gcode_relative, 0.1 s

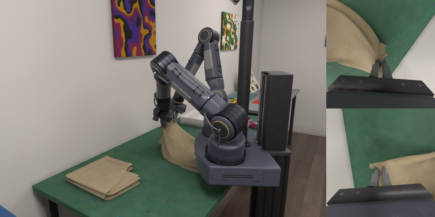R 302 -402 966, 24 -21 -95, -87 39 -30, 10. L 348 -293 965, 5 -53 -84, 87 -40 30, 10. Base. Camera 210 1107 1416, 10 -97 -24, -100 -10 -2

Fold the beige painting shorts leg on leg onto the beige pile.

T1 G91 G1 X1.4 Y-3.5 Z-4.1 A0.2 B0.5 C-0.2 S6.0
T2 G91 G1 X2.0 Y-3.3 Z-4.0 A0.2 B0.5 C0.0 S5.0
